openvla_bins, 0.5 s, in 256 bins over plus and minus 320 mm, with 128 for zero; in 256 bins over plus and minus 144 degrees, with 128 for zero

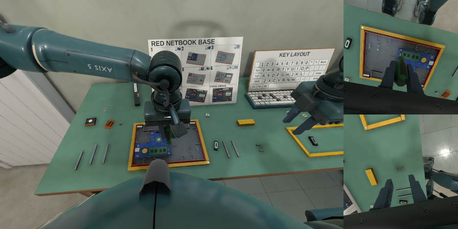R 366 32 407, 0 67 75, 9 74 -66, 34. L -11 59 411, 1 67 74, -100 6 -5, 22. Base. Head -5 48. Camera 1299, 0 -67 -74

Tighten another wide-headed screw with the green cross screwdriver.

128 128 128 128 128 128 79 128 127 127 128 150 153 0 128 128 128 128 128
